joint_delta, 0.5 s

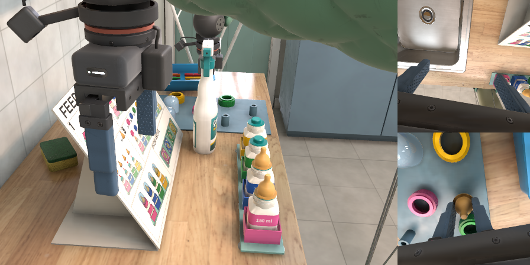R joints 78 52 -105 109 -106 70 -126, 690 -252 955, 0 0 -100, 14 -99 1, 28. L joints 69 81 -68 115 87 -92 34, 634 526 1207, 0 0 -100, 0 -100 0, 110. Torso joints 885. Base. Camera 492 874 1430, 17 -86 -48, -98 -20 2

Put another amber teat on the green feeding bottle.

R548506520589530562566495 L499500499499499501499500 T501 B500500500
